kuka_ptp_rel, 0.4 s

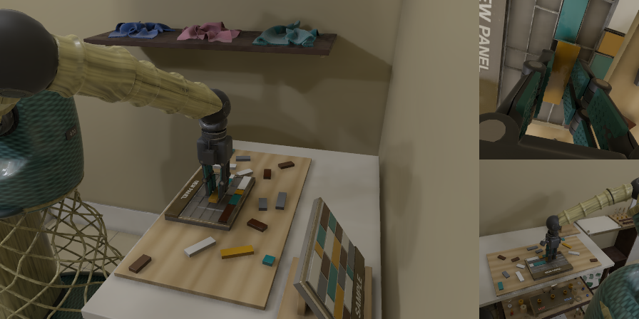R joints 123 34 51 116 -72 -63 -12, 649 -103 68, 0 0 -100, 98 -18 0, 22. Torso joints 587. Base. Camera 834 -988 617, -12 88 -46, 99 13 -2

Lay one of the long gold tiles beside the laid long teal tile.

PTP_REL {A1 0.25, A2 0.63, A3 -0.50, A4 0.97, A5 -0.51, A6 0.41, A7 0.23}
GRIP(17.6)
